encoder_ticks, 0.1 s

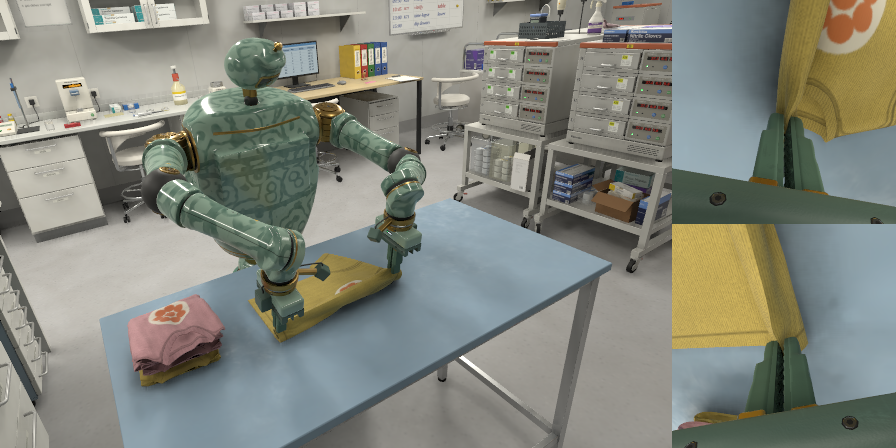R joints 107 18 -113 53 -100 108 85, 601 -188 41, -28 0 -96, 96 2 -28, 3. L joints 86 17 -66 68 124 -135 9, 585 119 54, -16 0 -99, -99 -2 16, 4. Torso joints 225. Base. Camera 1301 -435 606, -78 45 -43, 52 85 -7
3262,2254,761,2652,916,3274,3018,3,3021,2237,1298,2821,3459,513,2149,4,225,0,0,2048

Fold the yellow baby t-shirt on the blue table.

3250,2233,758,2604,917,3275,2996,1,3009,2215,1316,2772,3410,530,2098,0,225,0,0,2048
